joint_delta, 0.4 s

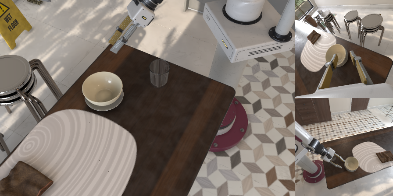R joints -10 22 128 -1 -15 17, 594 101 189, 70 13 -71, -2 -98 -19, 48. Camera 692 875 913, -16 -57 -81, -96 27 0

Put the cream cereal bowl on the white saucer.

done
